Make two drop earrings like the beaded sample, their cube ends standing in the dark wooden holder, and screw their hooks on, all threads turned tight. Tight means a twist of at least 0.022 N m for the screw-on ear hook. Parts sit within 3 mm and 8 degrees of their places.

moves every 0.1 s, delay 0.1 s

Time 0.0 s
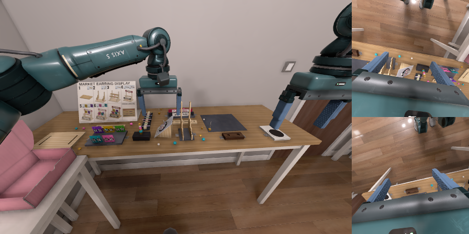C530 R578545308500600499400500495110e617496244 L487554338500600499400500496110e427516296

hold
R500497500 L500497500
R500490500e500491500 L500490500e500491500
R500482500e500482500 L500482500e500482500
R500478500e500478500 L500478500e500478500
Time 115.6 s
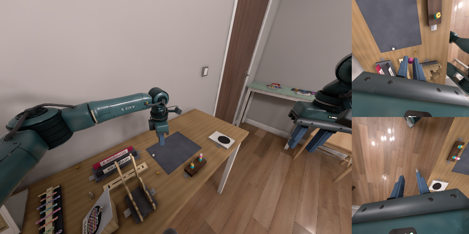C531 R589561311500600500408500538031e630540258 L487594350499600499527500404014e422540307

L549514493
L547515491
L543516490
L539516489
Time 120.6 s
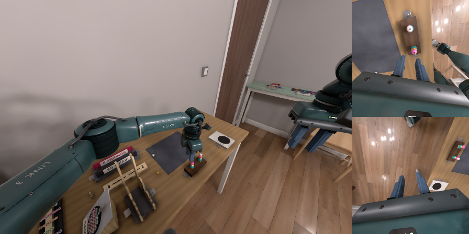C531 R589561311500600500408500538031e630540258 L515610345500600500527500404027e449548309

L457504520
L455505520
L454505521
L454504521
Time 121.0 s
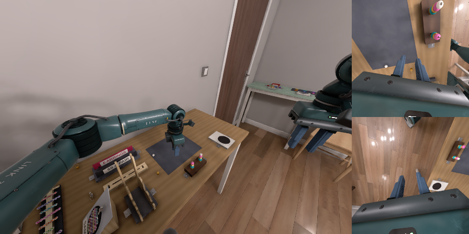C531 R589561311500600500408500538031e630540258 L500611352500600500527500404027e436548309

L454505521
L456507519
L463513516
L471519513
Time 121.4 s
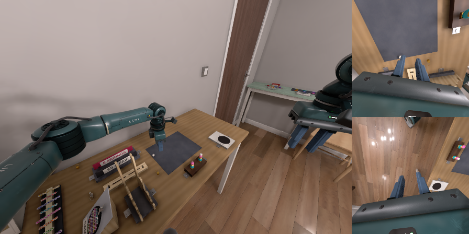C531 R589561311500600500408500538031e630540258 L478613362500600500527500404027e426549308

L482523509
L491523505
L497517502
L499510500
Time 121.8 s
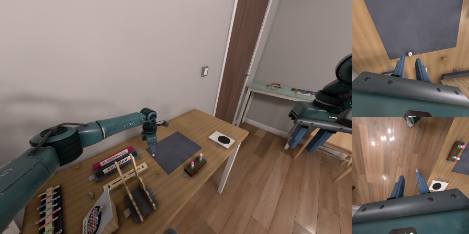C531 R589561311500600500408500538031e630540258 L469623366500600500527500404027e425554307

L500505500
hold
hold
hold
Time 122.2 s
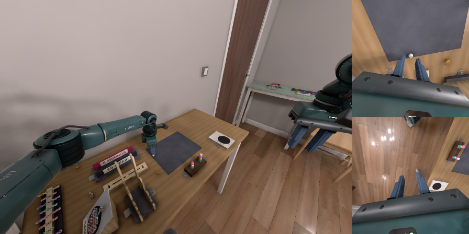C531 R589561311500600500408500538031e630540258 L468626367500600500527500404027e425555307

L500504500
L500509499
L500514499
L500516500
L500514500
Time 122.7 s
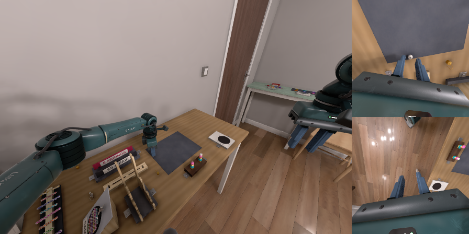C531 R589561311500600500408500538031e630540258 L468629366500600500527500404027e426557306

L500509500
hold
L501502500
hold
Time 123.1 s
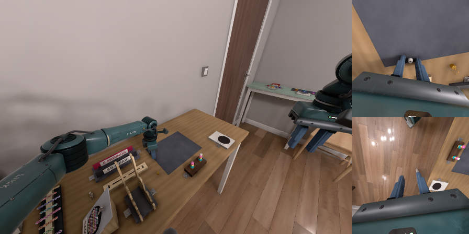C531 R589561311500600500408500538031e630540258 L468633366500600500527500404027e427559306

L500500500
L499499500500500499482
hold
L500500500500500500500
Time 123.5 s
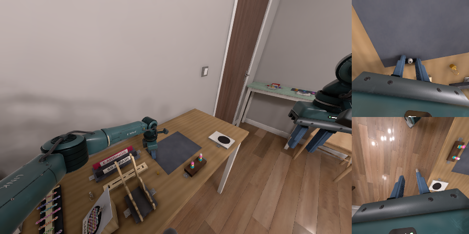C531 R589561311500600500408500538031e630540258 L468633366500600500527500404025e427559306

hold
hold
L500495500
L500487499
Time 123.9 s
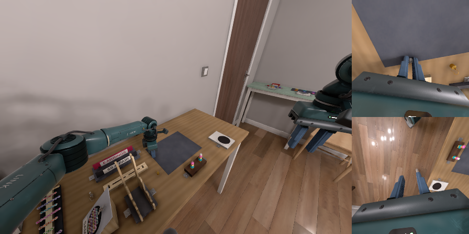C531 R589561311500600500408500538031e630540258 L468633366500600500527500404011e427559306

L501475499
L503465499
L511461496
L520463491
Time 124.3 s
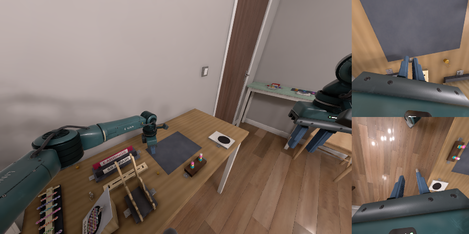C531 R589561311500600500408500538031e630540258 L469623366500600500527500404011e424554307

L532472485
L542481481
L547488479
L548492479
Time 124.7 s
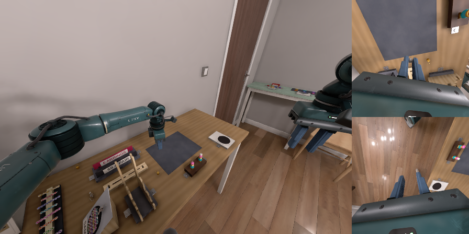C531 R589561311500600500408500538031e630540258 L482611360500600500527500404011e428548308

L549494479
L549495478
L545495480
L542495481
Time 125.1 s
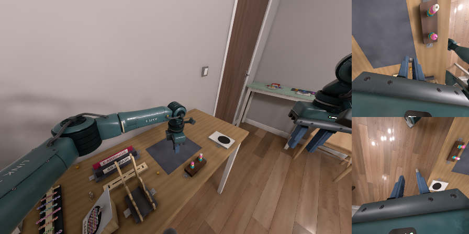C531 R589561311500600500408500538031e630540258 L503607350500600500527500404011e440547309

L534499485
L526503489
L515506493
L506507497
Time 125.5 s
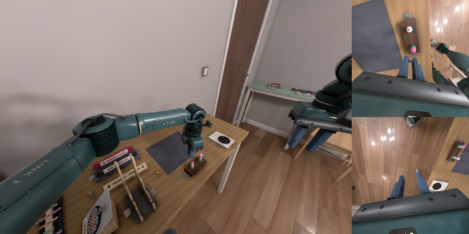C531 R589561311500600500408500538031e630540258 L518607343500600500527500404011e452547309

L501505500
L501502500
hold
L500500500
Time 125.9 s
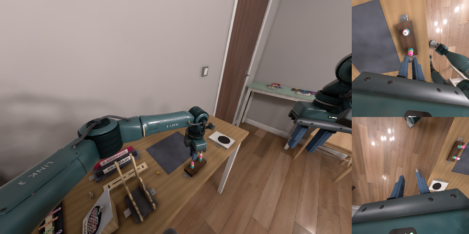C531 R589561311500600500408500538031e630540258 L520609343500600500527500404011e453548308

hold
L499502500
L500503500
L500504500
L500505500
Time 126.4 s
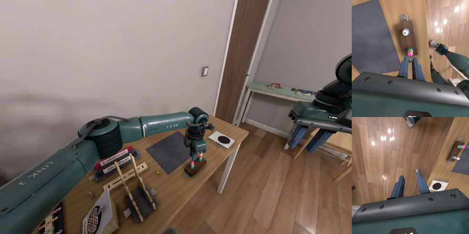C531 R589561311500600500408500538031e630540258 L520610343500600500527500404011e453548308

L499506500
L500505500
L500505500
L500505500
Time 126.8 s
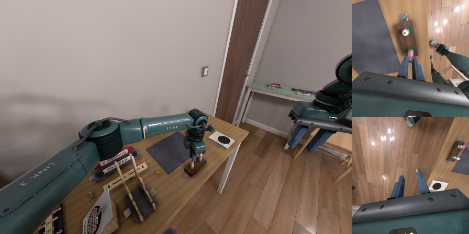C531 R589561311500600500408500538031e630540258 L520612343500600500527500404011e453549308

L500505500
L500505500
L500505500
L500505500
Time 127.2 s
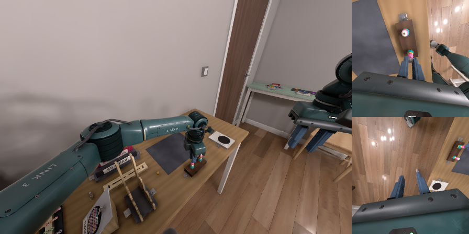C531 R589561311500600500408500538031e630540258 L520614343500600500527500404011e453550308

L500505500
L500505500
L500504500
L500504500
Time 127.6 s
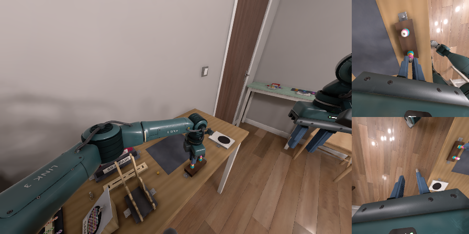C531 R589561311500600500408500538031e630540258 L520616343500600500527500404011e453552308

hold
hold
L500500500
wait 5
L500500500500500500515
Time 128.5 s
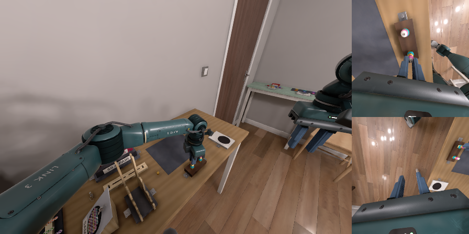C531 R589561311500600500408500538031e630540258 L520617343500600500527500404011e454552308

hold
hold
hold
hold
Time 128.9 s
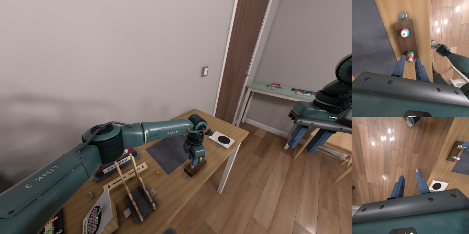C531 R589561311500600500408500538031e630540258 L520617343500600500527500404026e454552308

hold
L500498500
L500492500
L497486501500501500505
L490482502500502500500
L480483505500504501500
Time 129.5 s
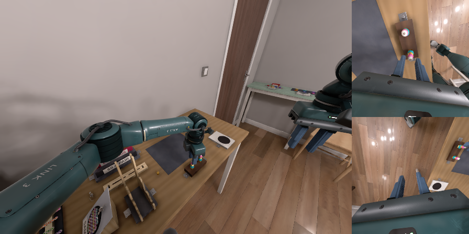C531 R589561311500600500408500538031e630540258 L520614343500600500527500404027e453550308

L467491508500507501500
L457498509499510501500
L450501510499511502500
L446502510500512502500
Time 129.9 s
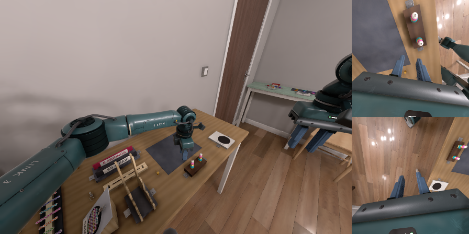C531 R589561311500600500408500538031e630540258 L509609345499600500519500402031e441547309

L445502509500512502500
L446502508500512502500
L446502507500512503500
L446502506500512503500
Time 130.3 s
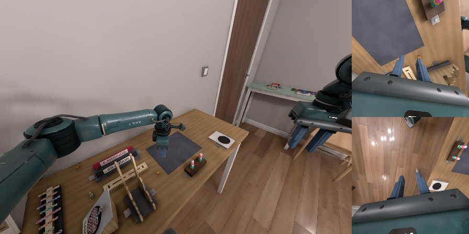C531 R589561311500600500408500538031e630540258 L483610350496600501499501400031e423547307

L445502506500513502500
L446502505500512502500
L445502503500512502500
L445502502500512502500
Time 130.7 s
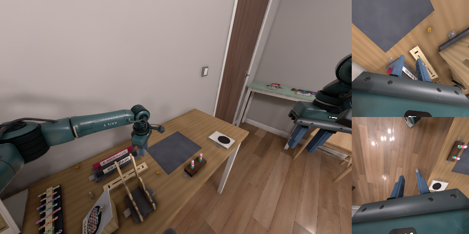C531 R589561311500600500408500538031e630540258 L462611353494600502482501402031e407546301

L445502501500512502500
L446502500500513502500
L446501499501513502500
L445501497501512502500
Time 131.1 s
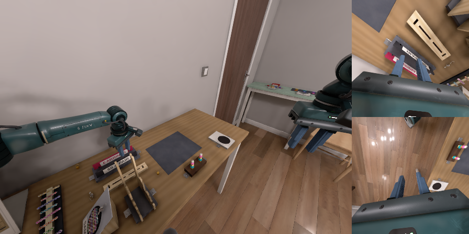C531 R589561311500600500408500538031e630540258 L434612354491600504462500408031e393546293

L446502496501512502500
L447502496501512502500
L446502495501512502500
L446502494501512502500
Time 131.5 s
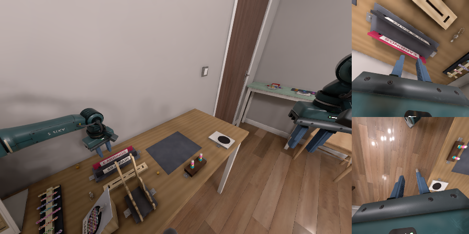C531 R589561311500600500408500538031e630540258 L410613352490599507445500416031e382545282

L446502492501512502500e484496478
L450503492501512502500
L455505493501511502500
L465511494501509501500
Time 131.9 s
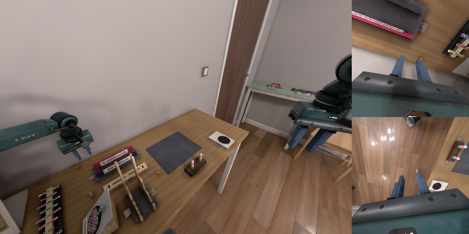C531 R589561311500600500408500538031e630540258 L387614349489599511431500428031e375544271

L477517496501505501500
L487520498500502501500
L495515499
L499509499
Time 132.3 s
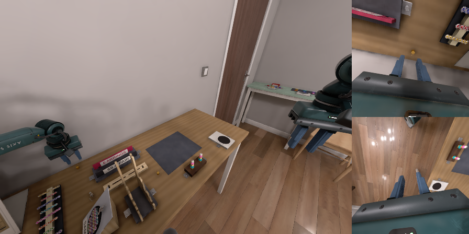C531 R589561311500600500408500538031e630540258 L376620348489599513425500434031e373547268

L500504500
hold
hold
hold
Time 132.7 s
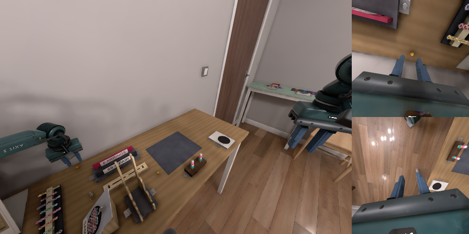C531 R589561311500600500408500538031e630540258 L375623347489599513425500434031e373548268

L500503500
L499508500
L497513501
L497517502
L498518502
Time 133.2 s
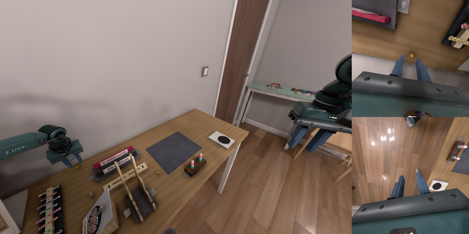C531 R589561311500600500408500538031e630540258 L375626348489599513425500434031e374549269

L497516502
L498512502
L499507501
L500503500
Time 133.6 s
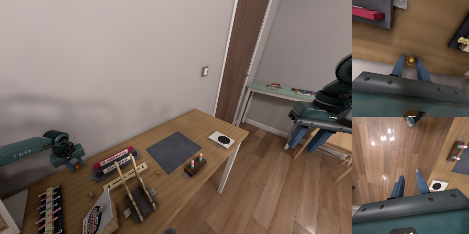C531 R589561311500600500408500538031e630540258 L374633348489599513425500434031e375552271

hold
hold
L500500500500500500482
hold
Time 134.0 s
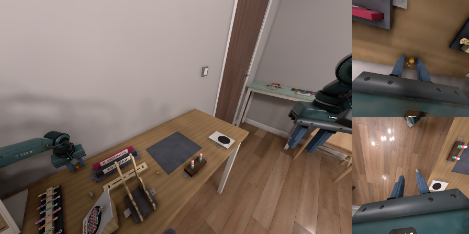C531 R589561311500600500408500538031e630540258 L374634348489599513425500434031e375552271

hold
hold
hold
hold
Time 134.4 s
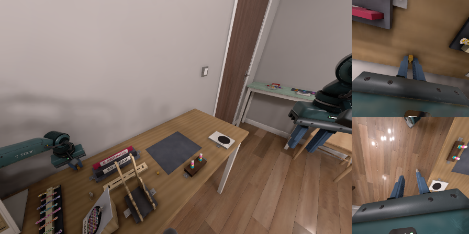C531 R589561311500600500408500538031e630540258 L374634348489599513425500434013e375552271

L500499500
L500494500
L500487500
L500475500
L502464501
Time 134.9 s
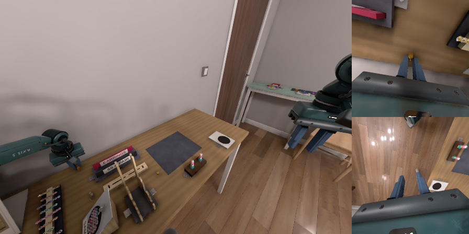C531 R589561311500600500408500538031e630540258 L374630348489599513425500434013e375551270

L509459503
L516459505
L526469508
L536479511e507490513
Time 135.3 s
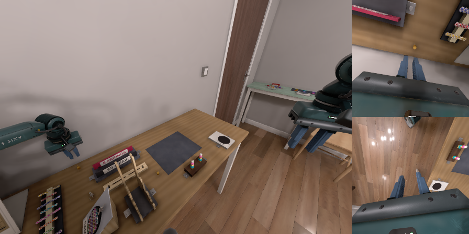C531 R589561311500600500408500538031e630540258 L379612350489598513425500434013e373546269

L545486512
L549489511
L552491509
L553492507
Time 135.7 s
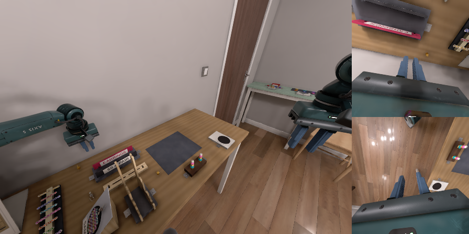C531 R589561311500600500408500538031e630540258 L396607354488599513425500434013e378542276

L553493505
L554494504
L554495502
L554496500e522496521
